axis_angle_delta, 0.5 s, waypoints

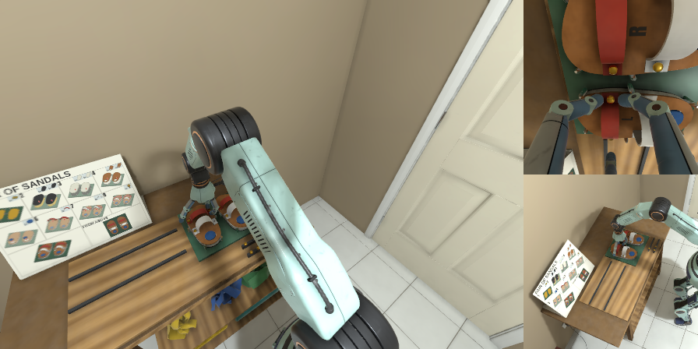R 541 -174 64, 2 1 -100, -66 75 -1, 80, tips 0 -21 147, 18 10 147, -88 51 135. Base. Camera 24 142 737, 46 -61 -65, -80 -60 0

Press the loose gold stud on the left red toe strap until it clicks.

position: -1.5 0.8 0.1; rotation: -0.43 0.91 0.00 1.7; gripper: 8.1; thumb: 0.0 0.0 -0.1; index: 0.1 0.0 0.0; middle: 0.0 0.0 0.0
base: 0.0 0.0 0.0
